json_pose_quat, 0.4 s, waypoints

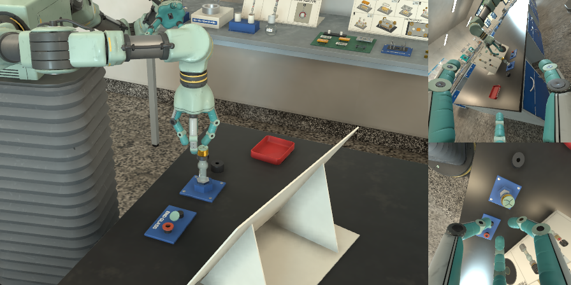R 574 -325 161, 0 0 -100, 93 -36 0, 36, tips 0 -26 147, 22 13 146, -22 13 147. L 415 154 265, 30 -94 -19, -93 -24 -27, 142, tips 0 82 147, 71 -41 147, -71 -41 147. Base. Camera 794 -1396 785, -14 86 -50, 99 16 0
{"right": {"position": [0.574, -0.325, 0.161], "rotation": [0.002, 0.826, 0.564, -0.001], "gripper": 0.036, "thumb": [0.000, -0.026, 0.147], "index": [0.022, 0.013, 0.146], "middle": [-0.022, 0.013, 0.147]}, "left": {"position": [0.415, 0.154, 0.265], "rotation": [0.302, 0.555, -0.537, 0.559], "gripper": 0.142, "thumb": [0.000, 0.082, 0.147], "index": [0.071, -0.041, 0.147], "middle": [-0.071, -0.041, 0.147]}, "base": [0.000, 0.000, 0.000]}

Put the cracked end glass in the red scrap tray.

{"right": {"position": [0.585, -0.282, 0.158], "rotation": [0.000, 0.814, 0.581, -0.001], "index": [0.023, 0.013, 0.146], "middle": [-0.022, 0.012, 0.147]}}
